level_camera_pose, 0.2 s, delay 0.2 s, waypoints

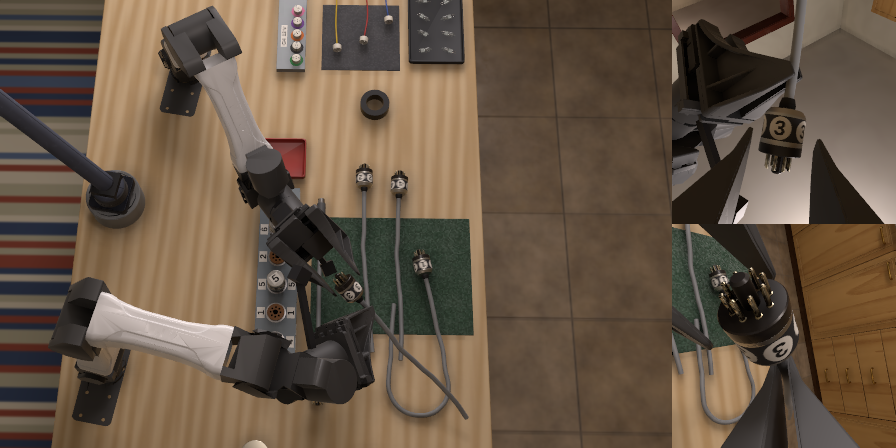R 39 1325 350, 68 58 44, 65 -76 0, 7. L 4 1318 398, 46 -45 -76, 74 -28 61, 44. Camera 2390, 0 94 35, 100 0 0
R510831337568558544565424500007 L501829350546455424574472561044

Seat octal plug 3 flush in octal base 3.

R510831337569558544564423501000 L502828347550452428573478565021
